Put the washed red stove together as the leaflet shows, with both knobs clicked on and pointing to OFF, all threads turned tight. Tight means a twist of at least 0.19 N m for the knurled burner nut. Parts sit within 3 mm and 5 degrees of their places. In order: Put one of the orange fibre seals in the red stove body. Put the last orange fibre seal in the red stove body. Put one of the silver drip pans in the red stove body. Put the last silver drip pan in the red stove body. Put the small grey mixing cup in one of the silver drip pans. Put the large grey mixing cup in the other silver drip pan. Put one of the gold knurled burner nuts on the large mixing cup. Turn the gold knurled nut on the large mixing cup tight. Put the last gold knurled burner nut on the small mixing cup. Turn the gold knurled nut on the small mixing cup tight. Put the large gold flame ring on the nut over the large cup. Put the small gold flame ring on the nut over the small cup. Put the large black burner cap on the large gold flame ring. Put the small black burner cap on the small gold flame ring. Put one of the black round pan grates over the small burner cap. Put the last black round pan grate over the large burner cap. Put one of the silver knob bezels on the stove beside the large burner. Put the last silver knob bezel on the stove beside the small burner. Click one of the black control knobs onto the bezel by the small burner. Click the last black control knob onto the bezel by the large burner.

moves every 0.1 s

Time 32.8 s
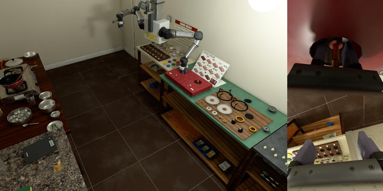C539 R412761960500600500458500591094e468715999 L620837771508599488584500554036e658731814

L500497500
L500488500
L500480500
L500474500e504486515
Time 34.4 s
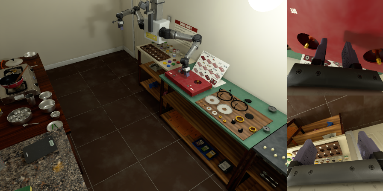C539 R412761960500600500458500591094e468715999 L622817733526596489455523587036e652736800

L502498461486454500500
L502499459486456500500
L501499460487461499500
L500498466489471499500
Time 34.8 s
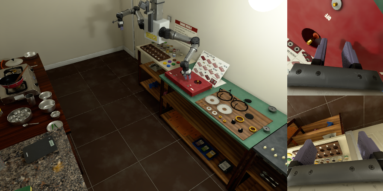C539 R412761960500600500458500591094e468715999 L623817716534593489416536541036e644739788

L500498475493482500500
L501499488497492500500
L501500497499498500500
hold
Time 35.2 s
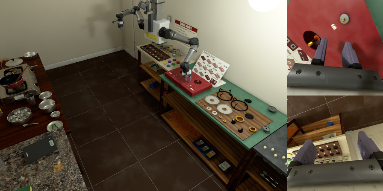C539 R412761960500600500458500591094e468715999 L623816711535593489412537529036e640739783

hold
hold
hold
B501504500
B502512500
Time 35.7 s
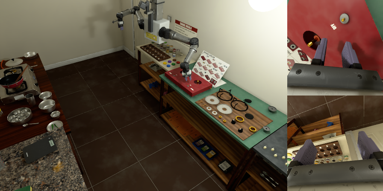C539 R412761959500600500458500591094e468715999 L623817711535593489412537530036e641739782

L500499498 B504522500
B506532500
B507542499
B508550499
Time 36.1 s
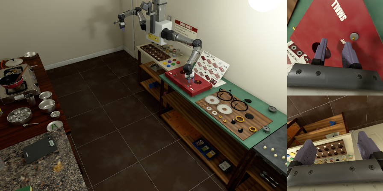C539 R420761947500600500458500591094e475715999 L630816698535593488412537530036e647739772

B510557499
B511562500
B512566499
B512569499
